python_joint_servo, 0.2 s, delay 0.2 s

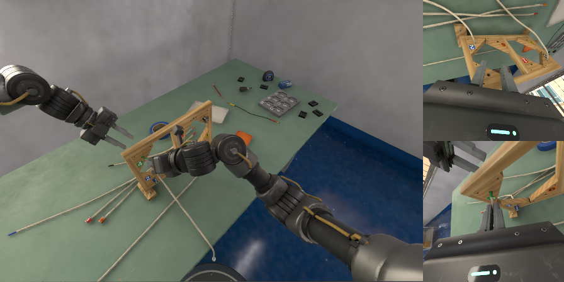R joints 37 -4 -47 103 -61 -50 -81, 453 191 229, 30 77 -56, 62 -61 -50, 4. L joints 83 56 -88 94 -63 22 -9, 536 295 240, 4 -58 -82, 62 -63 47, 32. Torso joints 854. Base. Head 0 50. Camera 127 0 725, 64 0 -77, 0 -100 0
right.servo_j([0.640, -0.068, -0.827, 1.793, -1.066, -0.876, -1.414])
right.gripper.move(0.004)
left.servo_j([1.457, 0.981, -1.528, 1.649, -1.097, 0.383, -0.153])
left.gripper.move(0.032)
torso.move(0.854)
base.move(0.000, 0.000, 0.000)
head.move(-0.001, 0.871)

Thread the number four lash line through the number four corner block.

right.servo_j([0.667, -0.096, -0.834, 1.710, -1.011, -0.854, -1.474])
right.gripper.move(0.000)
head.move(-0.004, 0.872)
